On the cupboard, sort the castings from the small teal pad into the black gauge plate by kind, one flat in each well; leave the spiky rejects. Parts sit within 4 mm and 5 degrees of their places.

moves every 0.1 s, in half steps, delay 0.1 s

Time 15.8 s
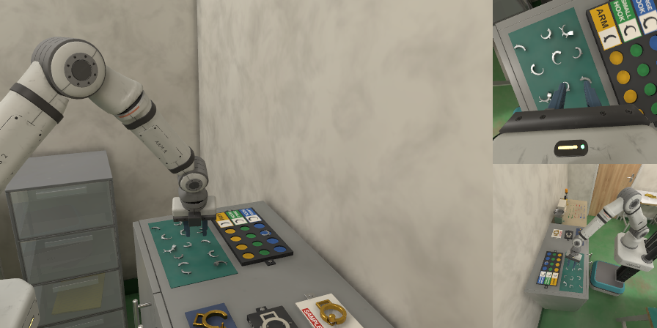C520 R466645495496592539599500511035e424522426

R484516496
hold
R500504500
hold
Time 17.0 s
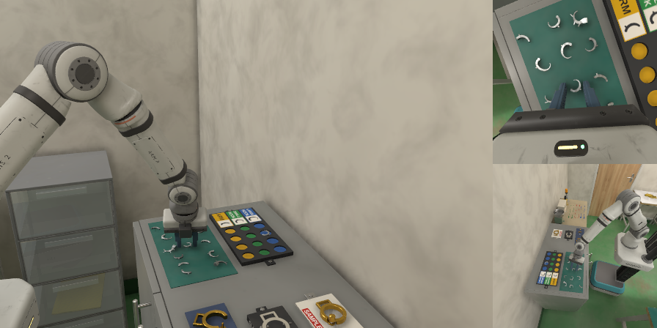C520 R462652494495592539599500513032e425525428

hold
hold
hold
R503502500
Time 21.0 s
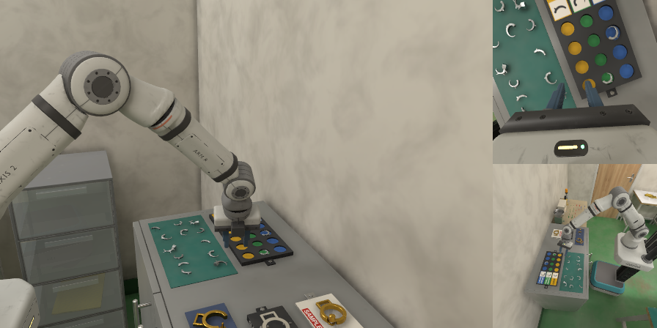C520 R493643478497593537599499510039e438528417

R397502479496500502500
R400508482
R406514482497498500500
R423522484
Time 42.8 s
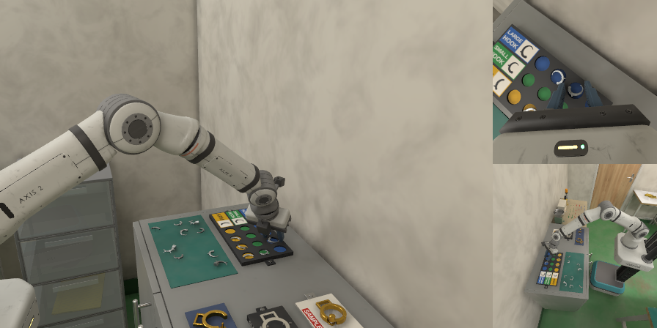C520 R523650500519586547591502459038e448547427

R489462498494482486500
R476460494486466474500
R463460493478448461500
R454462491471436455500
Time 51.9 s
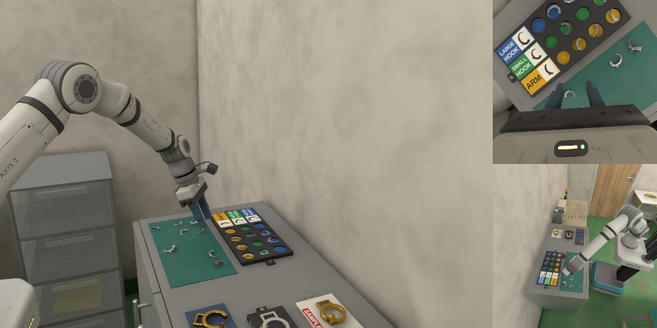C520 R472643509536593495481502402043e414534445

R447524508501496501500
R469522504
R487518502
hold
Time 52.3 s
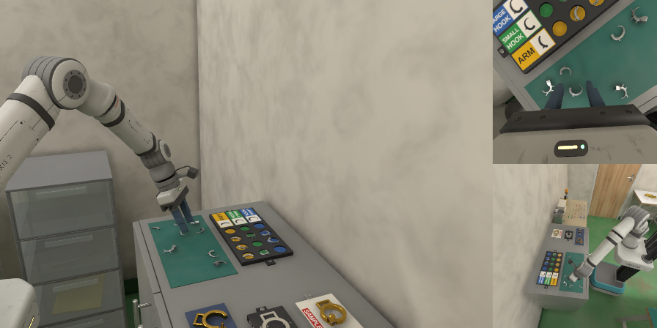C520 R460647511536593496484502401043e409533447

hold
hold
R501508499500498500497
R503516497
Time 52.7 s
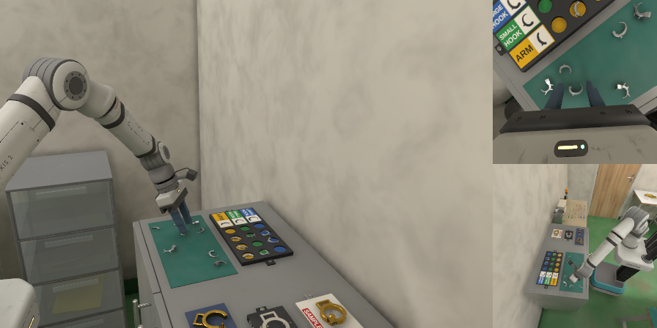C520 R460648511536593496484502401043e409533448

R503522497
R501518501
R500510500
hold
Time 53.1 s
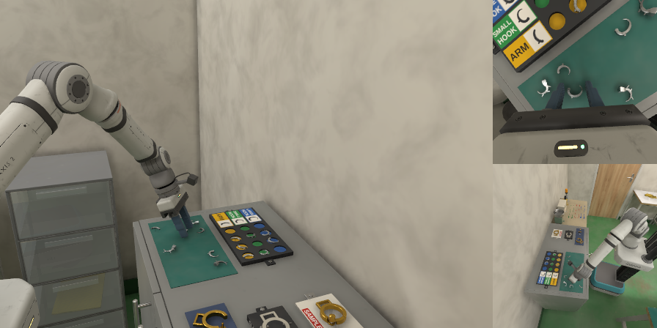C520 R460652510536593496485502401041e409535449

R500504500500500500489
hold
hold
hold
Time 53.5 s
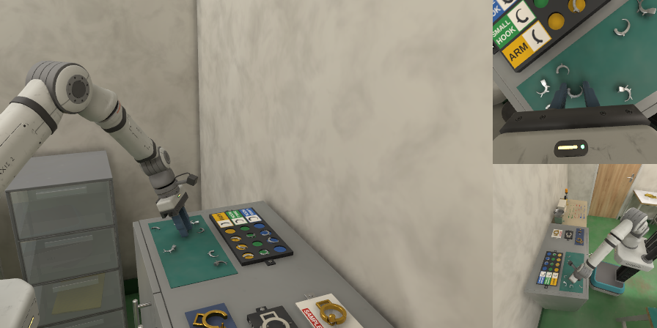C520 R460652510536593496484501401031e409535449

R500502503
R500490503
R504474504
R526462505500498497500
R553460508
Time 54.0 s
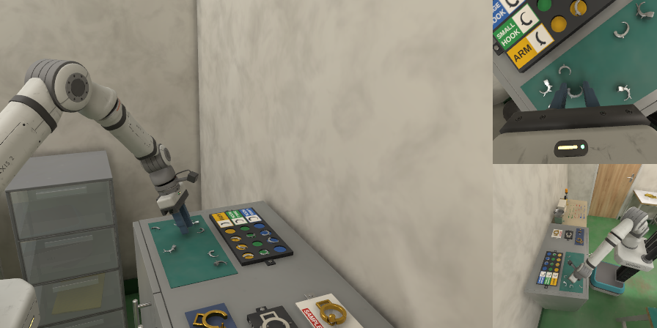C520 R461649511536593496485502401031e409534448

R580468513500498494500
R598476517500496492500
R606486518499494489500
R608494518499494489500
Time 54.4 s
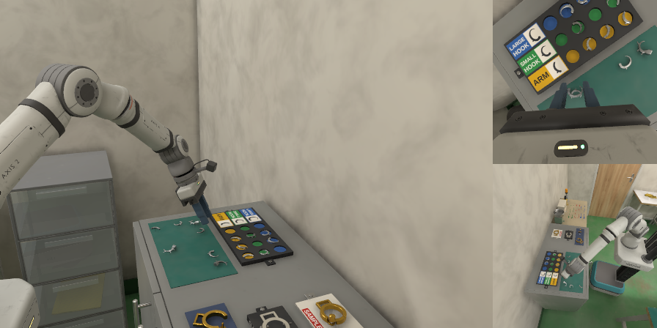C520 R478643513540591497487502401031e415536447

R608498518499494489500
R607500516499494489500
R603502518498494490500
R597508515498494490500
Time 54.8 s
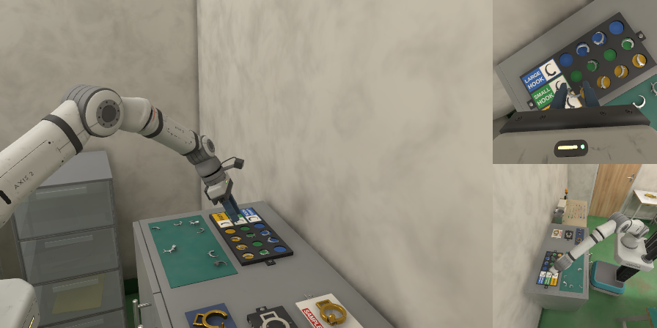C520 R500643517547588498491502400031e424546449

R579516515500494492500
R558520510501494493500
R534518507
R516516504
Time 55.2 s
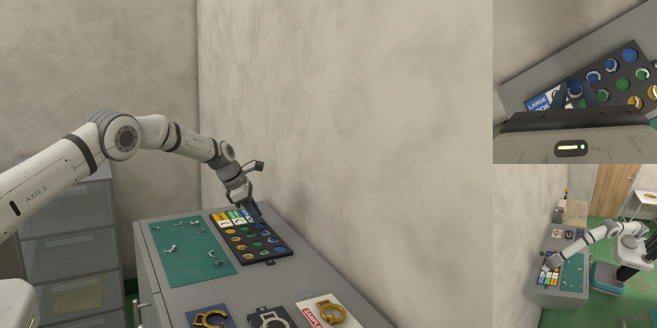C520 R514646519551586499496501400031e432559451

hold
hold
hold
hold
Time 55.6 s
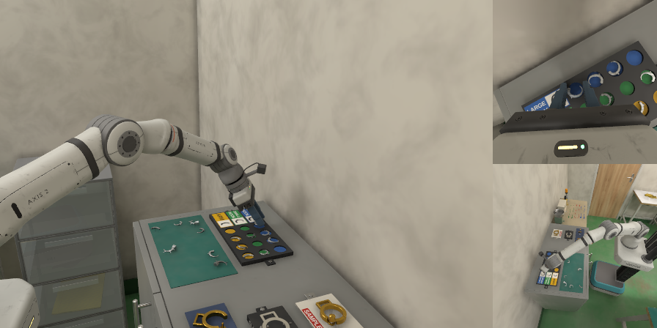C520 R515648520551586499496502400031e433562451

R501506499
R503510497
R503510497
R501506499500500500507
R500504500
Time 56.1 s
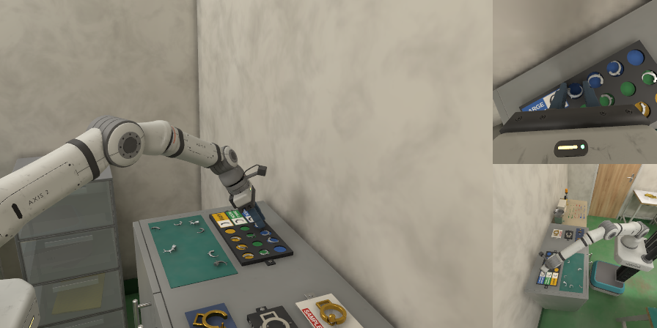C520 R516649519551586499496502400031e433563451

hold
hold
R500500500
R500490500
R496476499500500500497
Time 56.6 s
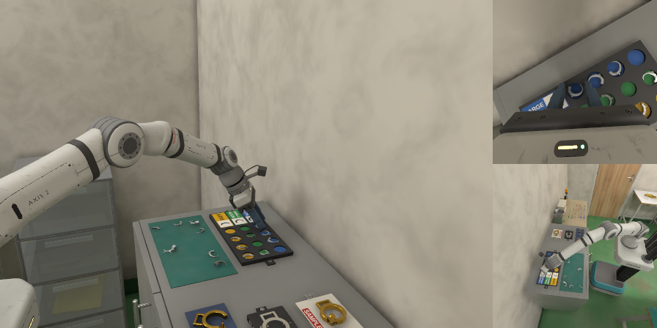C520 R516649519551586499496502400037e433563451

R477464501500498500500
R451462504500496503500
R424476506499494504500
R407490507499492504500
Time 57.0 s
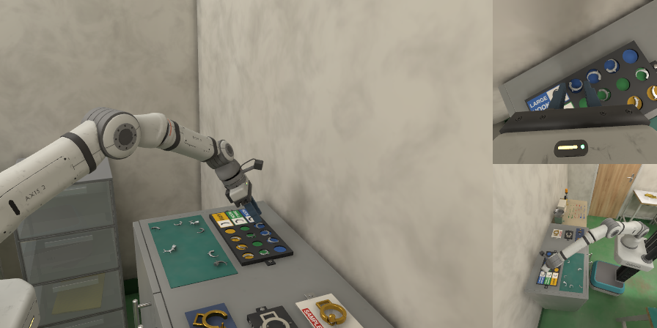C520 R511644520551586500497502400034e430557450

R399500510499490507500
R399500510499490507500
R400502509499490507500
R397502509497490506500
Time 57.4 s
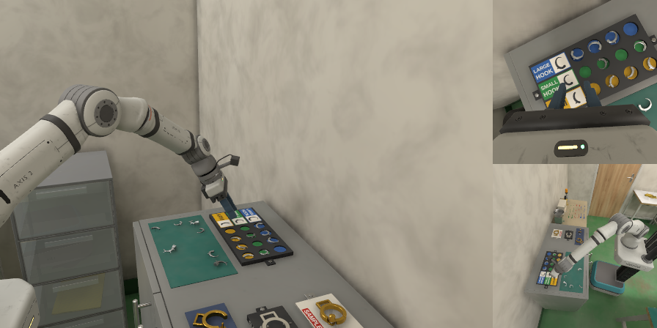C520 R492642522547588503503501400034e421545450

R397500509497490506500
R400500509499490507500
R403506509499490507500
R410512507499490504500
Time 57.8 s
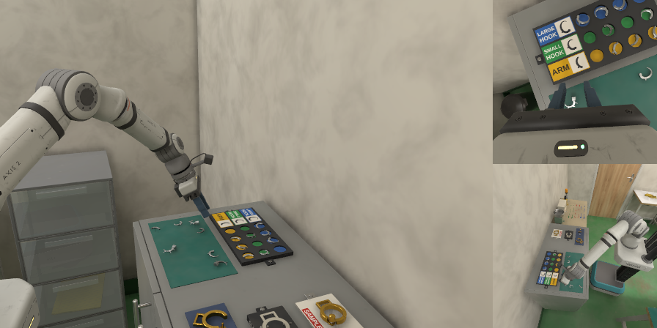C520 R471643524544590505511500401034e411538450

R425520508499490504500
R444524505499492504500
R469522501
R486518501
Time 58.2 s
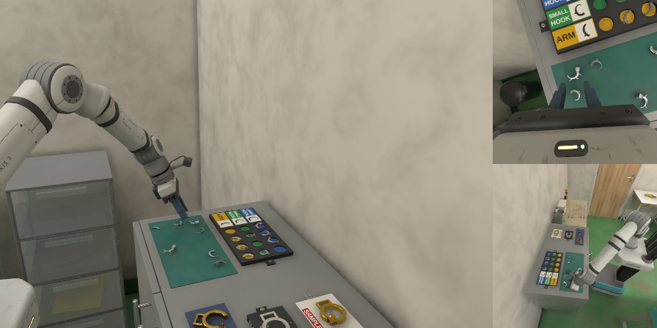C520 R456646525541591507517500401034e405536451

hold
hold
hold
hold
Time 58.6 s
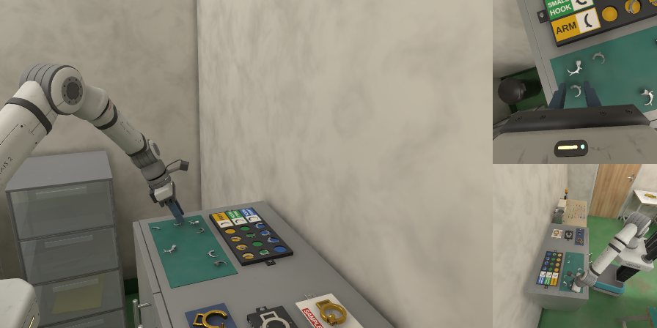C520 R454648525540591507518500402034e404536452

hold
R503508500500502500497
R506518500
R506522500
R503518500
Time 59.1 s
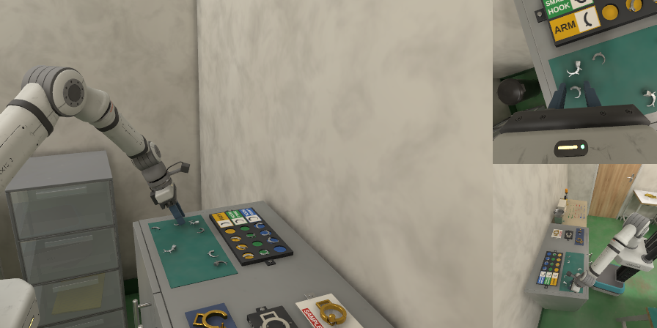C520 R455651525540591507517500401031e405538453

hold
hold
R499504499500500500489
hold
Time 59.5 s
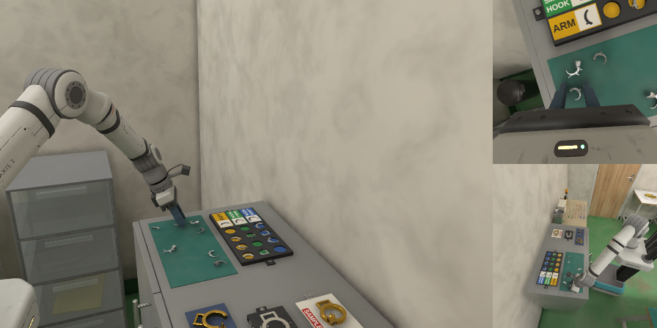C520 R455652525540591506517500401028e405539454

hold
hold
R499496501
R499482501
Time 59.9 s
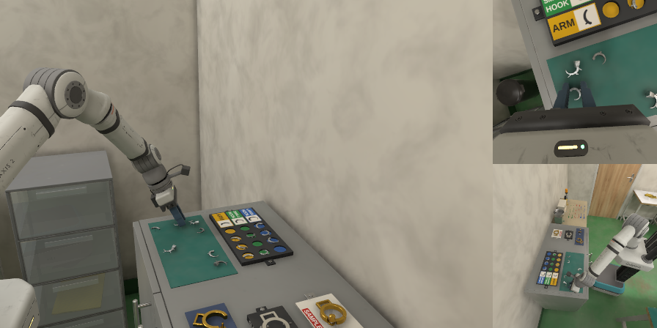C520 R455652525540591507517500401022e405539454

R513466498500498500500
R534458493500496500500
R563462490501492501500
R584472488500486500500
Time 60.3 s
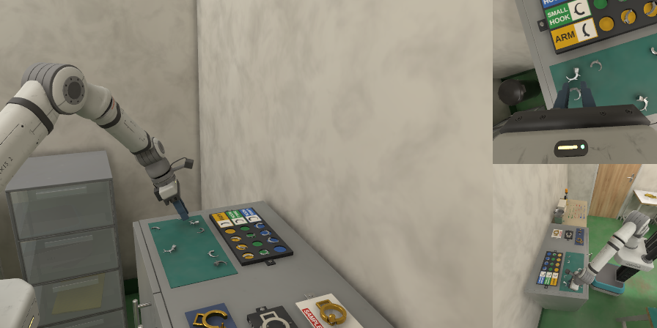C520 R459646524540591507519500402022e406536451

R598482484500484500500
R600492483501484499500
R600498483501484499500
R598500484501484499500
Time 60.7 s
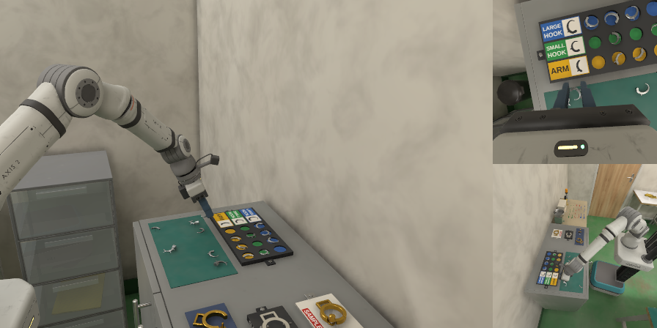C520 R478643521539591512529500404022e415536447

R598500484500484500500
R596504484500484500500
R583512486500486497500
R566520490500488497500
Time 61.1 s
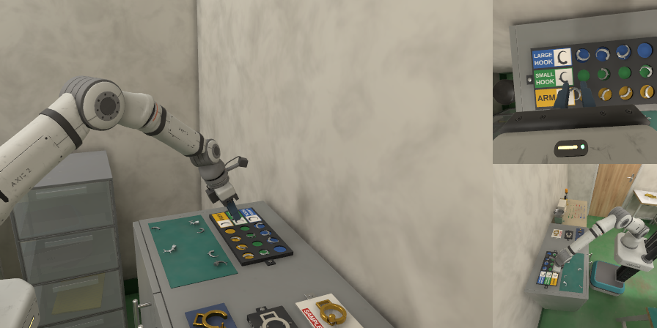C520 R498643518537592516540500408022e426542444

R541522494501492499500
R522518496500496500500
R507510498
R500504500
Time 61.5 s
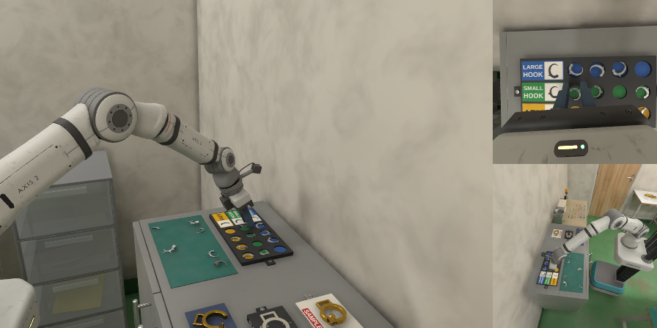C520 R506648517536592518544500410022e432547443

hold
hold
hold
R501506501
R501510501
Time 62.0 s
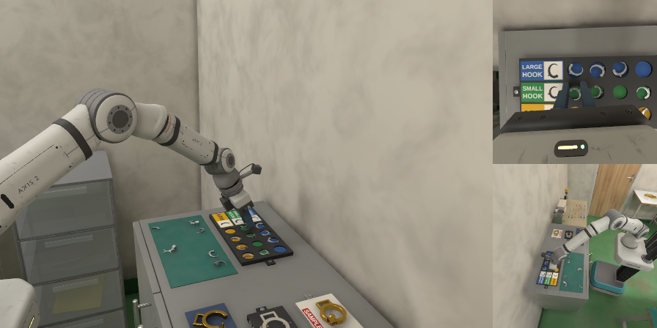C520 R506648517536591518544500410022e432548444

R501512501
R500508500500500500507
hold
hold
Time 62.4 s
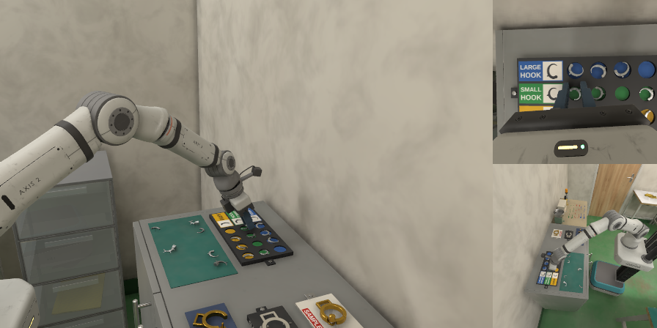C520 R506650517536591518544500410023e433549444

hold
R501500499
R501490499
R497476497500498500511
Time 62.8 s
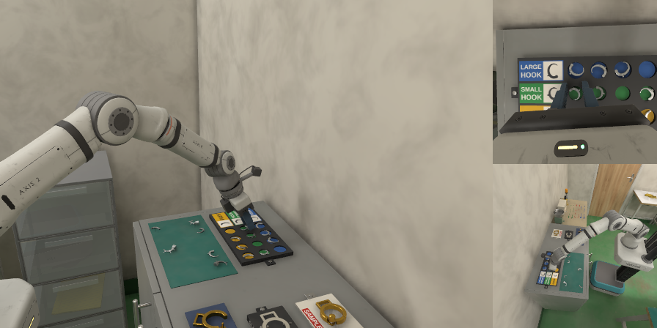C520 R506650517536591518544500410028e433549444

R474462498500494500500
R445462501500488500500
R414474502500482500500
R395490502500476500500
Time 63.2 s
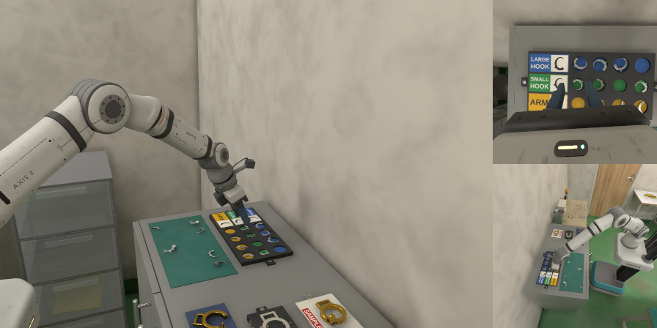C520 R499643517535591520549500413039e429543442

R388498501499474501500
R387500502499474501500
R386500504499472501500
R385502501499472501500
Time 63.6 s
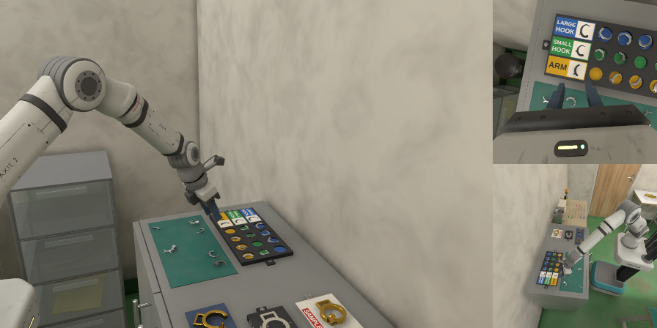C520 R476643518531592526564500423039e419532441

R385502501499472501500
R387502502500470500500
R391504503500470500500
R398510502499472501500
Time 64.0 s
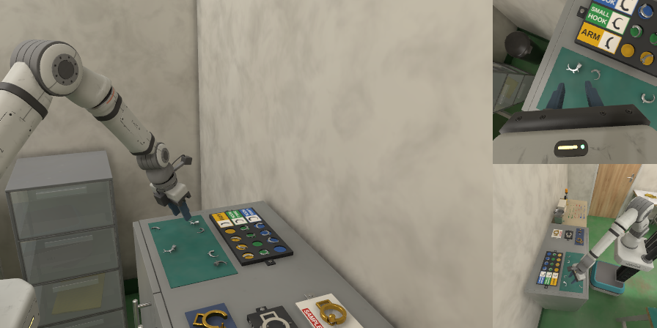C520 R453643518525592531579500439039e409525440

R415520501499478501500
R436524501499482501500
R465522500
R484516499
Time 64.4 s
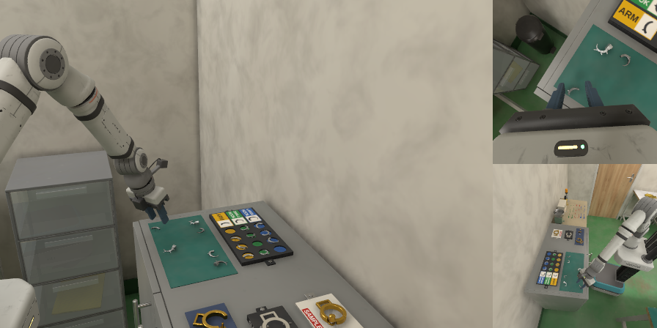C520 R437647518519592534587500451039e402522440

R496510499
hold
R500500500500498500500
hold
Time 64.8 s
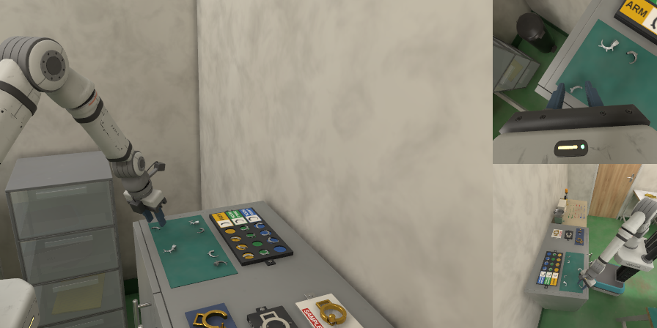C520 R436648518519592534587500451039e402523441

hold
R503508500500500500497
R504516501
R503522500
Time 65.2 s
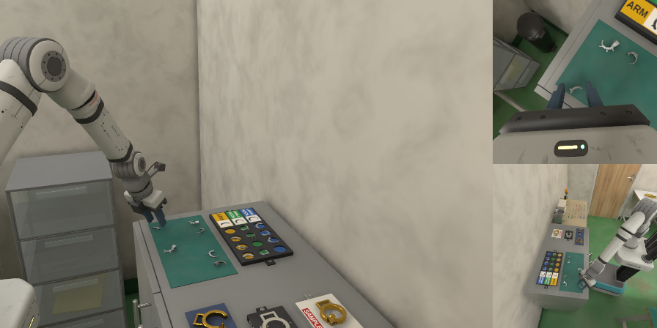C520 R436649518519592534588500452039e402524442

R501518501
R500510500
hold
hold
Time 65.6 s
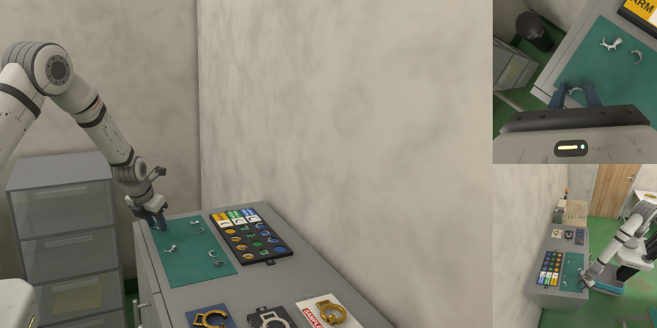C520 R437652518519592534588500452036e403526443

R500502500500500500489
hold
hold
hold
R497500500
